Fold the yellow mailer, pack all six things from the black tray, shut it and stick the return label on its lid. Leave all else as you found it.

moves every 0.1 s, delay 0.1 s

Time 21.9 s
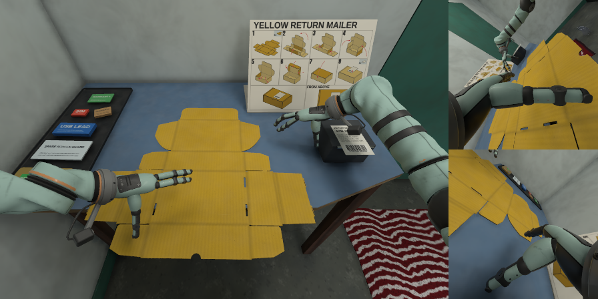C548 R556610362487599505408486536081t535477596i520597601m504614596e597578283 L463609309517596524413526459081t582518568i523380581m504371586e377540259 E500535

Rt518497491i501508494m500510493
Rt517498491i501508495m500507495
Rt516500491i501508495m500506495
Rt514500491i501508494m500505496
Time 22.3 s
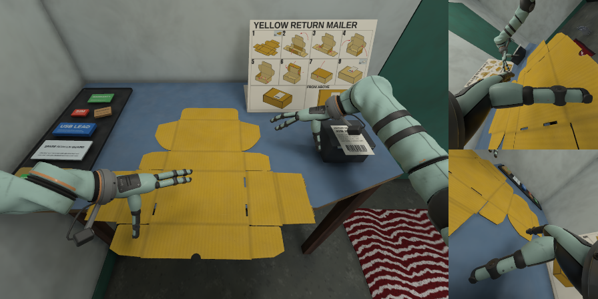C548 R556610362487599505408486536081t559479588i521605596m504626588e597578283 L463609309517596524413526459081t582518568i523380581m504371586e377540259 E500535

Rt515499487i501507494
Rt515500486i501507493
Rt514501486i501507493
R500500499t513503486i500507493 L501502499
